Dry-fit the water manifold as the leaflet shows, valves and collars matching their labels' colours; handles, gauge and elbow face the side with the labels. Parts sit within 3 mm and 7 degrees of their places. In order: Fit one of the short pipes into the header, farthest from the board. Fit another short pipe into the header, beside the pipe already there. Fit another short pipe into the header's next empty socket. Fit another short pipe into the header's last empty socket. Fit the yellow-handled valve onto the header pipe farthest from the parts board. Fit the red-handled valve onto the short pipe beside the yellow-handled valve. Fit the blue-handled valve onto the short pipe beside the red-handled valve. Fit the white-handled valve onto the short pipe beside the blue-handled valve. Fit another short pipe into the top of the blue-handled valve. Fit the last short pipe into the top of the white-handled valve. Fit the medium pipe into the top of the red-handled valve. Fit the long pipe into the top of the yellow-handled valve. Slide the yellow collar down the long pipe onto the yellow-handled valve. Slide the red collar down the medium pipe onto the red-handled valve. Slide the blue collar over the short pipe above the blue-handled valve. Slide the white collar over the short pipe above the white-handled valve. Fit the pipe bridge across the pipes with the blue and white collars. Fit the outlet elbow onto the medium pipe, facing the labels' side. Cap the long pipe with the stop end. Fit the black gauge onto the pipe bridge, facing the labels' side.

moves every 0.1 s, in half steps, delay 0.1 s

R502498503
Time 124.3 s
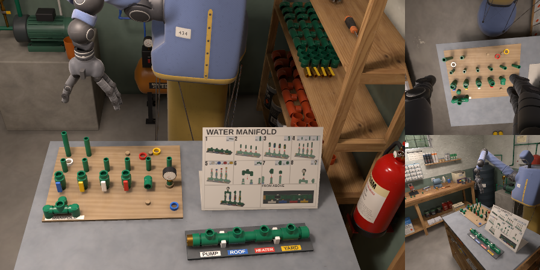C544 R419743543500600500600500493152t500408677i515590678m485590678e351632626

R502494503
R503488501e497496499
R503480501e496486498
R504472502e496478498
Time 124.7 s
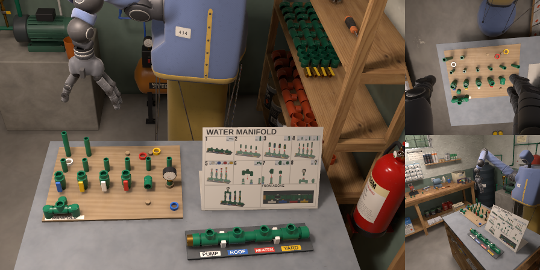C544 R419742543500600500600500493152t500408677i515590678m485590678e351632626

R502464503e494472499
R502456503e496466501
R502450503e498460501
R504444502e499458503
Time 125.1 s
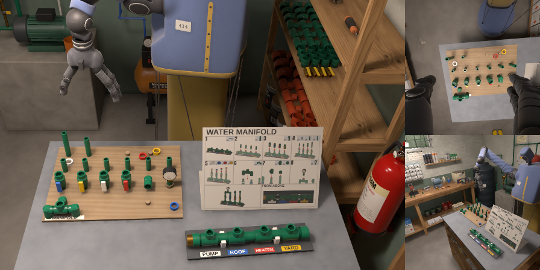C544 R419734543500600500600500493152t500408677i515590678m485590678e351624626

R503450501e498460501
R503458501e496464498
R501456502e496464498
R501454502e496462501
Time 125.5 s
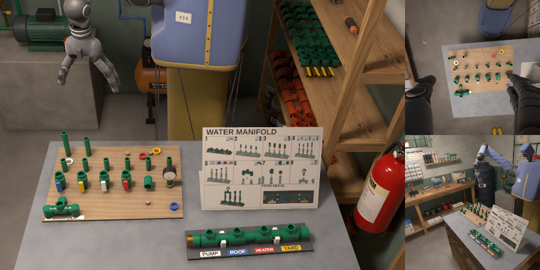C544 R419723543500600500600500493152t500408677i515590678m485590678e351614626

R504454502e497462499
R505458504e496464498
R504456502e496464498
R501454502e496464501
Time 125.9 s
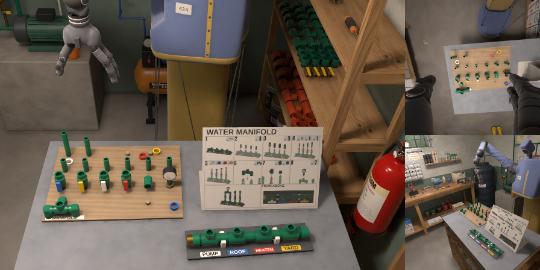C544 R419714543500600500600500493152t500408677i515590678m485590678e351605626

R502456503e496464501
R504456502e497464499
R504458502e497464499
R504460502e496466498
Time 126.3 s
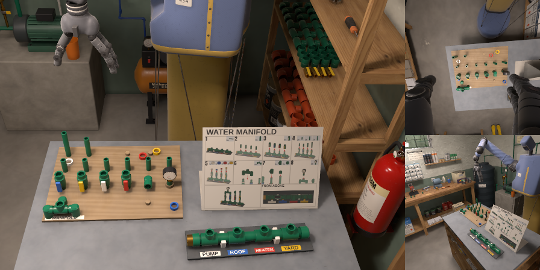C544 R419704543500600500600500493152t500408677i515590678m485590678e351596626

R502460503e494466499
R502458503e494464499
R504454502e496462501
R504456502e497464499
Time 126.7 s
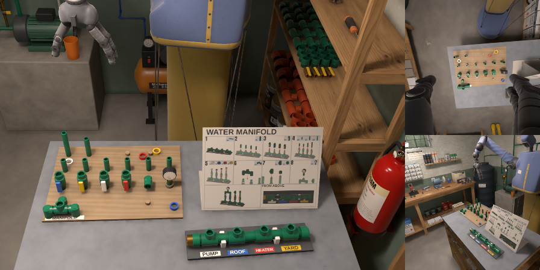C544 R419696543500600500600500493152t500408677i515590678m485590678e351587626

R504458502e497466499
R502460503e494468499
R501456502e494464499
R504454502e496462501
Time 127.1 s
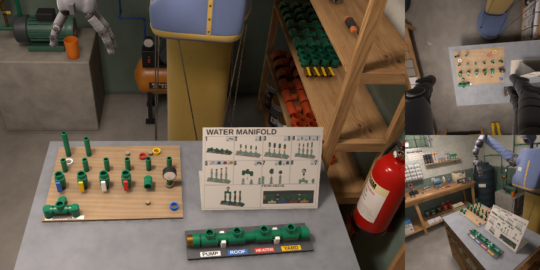C544 R419687543500600500600500493152t500408677i515590678m485590678e351578626

R504454502e497464499
R504458502e494466499
R504460502e494466499
R502464503e494468499
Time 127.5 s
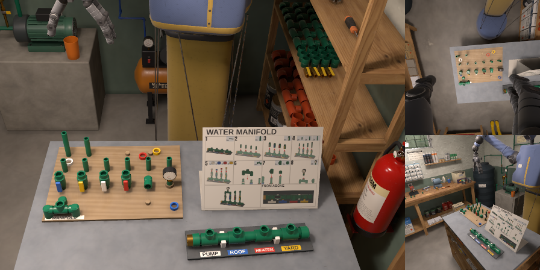C544 R419678543500600500600500493152t500408677i515590678m485590678e351569626

R502470503e493470497
R504478502e493480497
R504486502e494494499
hold
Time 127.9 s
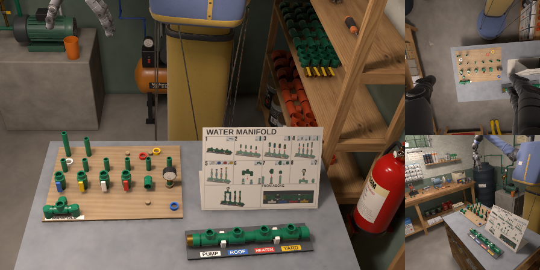C544 R419673543500600500600500493152t500408677i515590678m485590678e351562625

R502494503
hold
hold
hold
B501503500
